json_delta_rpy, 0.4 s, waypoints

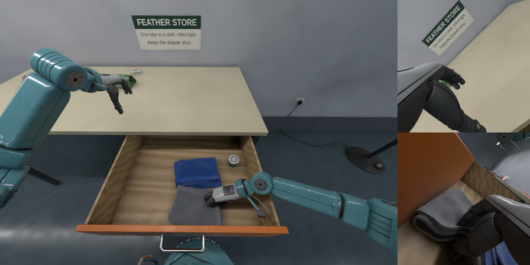R 328 -67 650, -9 25 -96, 3 97 25, 25, tips 13 27 124, 21 66 125, 4 68 126. L 618 289 962, 17 0 -98, -98 0 -17, 89, tips 15 5 124, 22 -99 125, 4 -99 125. Base. Head 0 49. Camera 185 0 1268, 66 0 -75, 0 -100 0

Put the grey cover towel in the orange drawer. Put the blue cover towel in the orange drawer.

{"right": {"position": {"x": 0.4, "y": -9.4, "z": 1.1}, "rotation": {"roll": -2.8, "pitch": -0.9, "yaw": 0.1}, "grip": 0.44, "thumb": {"thumb_x": 2.2, "thumb_y": -6.9, "thumb_z": 0.0}, "index": {"index_x": 0.0, "index_y": 13.5, "index_z": -0.3}, "middle": {"middle_x": 0.0, "middle_y": 6.0, "middle_z": -1.0}}, "left": {"position": {"x": 0.0, "y": 0.1, "z": 0.0}, "thumb": {"thumb_x": 0.1, "thumb_y": -0.1, "thumb_z": 0.0}, "index": {"index_x": 0.0, "index_y": 0.1, "index_z": 0.0}, "middle": {"middle_x": 0.0, "middle_y": -0.2, "middle_z": 0.0}}, "base": {"forward": -0.1, "left": -0.2, "turn_left": 0.0}}
